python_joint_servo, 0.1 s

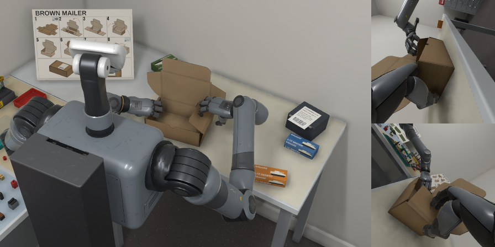R joints 23 24 -11 97 79 -71 -71, 602 -79 900, 33 39 -86, -2 91 41, 51, tips 17 13 124, 27 80 124, 6 81 125, -16 82 121. L joints 8 42 -24 106 74 -29 -78, 601 156 825, 70 -15 -70, -12 94 -32, 7, tips 16 -36 122, 24 -57 123, 6 -61 124, -14 -66 122. Torso joints 649. Base. Camera -616 -522 2035, 68 30 -67, 43 -90 2
right.servo_j([0.403, 0.415, -0.190, 1.692, 1.378, -1.232, -1.236])
right.gripper.move(0.051)
right.move_thumb(0.017, 0.013, 0.124)
right.move_index(0.027, 0.080, 0.124)
right.move_middle(0.006, 0.081, 0.125)
right.move_ring(-0.016, 0.082, 0.121)
left.servo_j([0.137, 0.728, -0.426, 1.850, 1.285, -0.515, -1.365])
left.gripper.move(0.007)
left.move_thumb(0.016, -0.036, 0.122)
left.move_index(0.024, -0.057, 0.123)
left.move_middle(0.006, -0.061, 0.124)
left.move_ring(-0.014, -0.066, 0.122)
torso.move(0.649)
base.move(0.000, 0.000, 0.000)

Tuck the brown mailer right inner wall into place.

right.servo_j([0.422, 0.378, -0.239, 1.645, 1.338, -1.189, -1.246])
right.gripper.move(0.052)
right.move_index(0.027, 0.081, 0.125)
right.move_ring(-0.016, 0.081, 0.121)
left.servo_j([0.131, 0.719, -0.434, 1.830, 1.315, -0.486, -1.434])
left.gripper.move(0.000)
left.move_thumb(0.016, -0.047, 0.118)
left.move_index(0.024, -0.055, 0.122)
left.move_middle(0.006, -0.058, 0.123)
left.move_ring(-0.014, -0.061, 0.120)
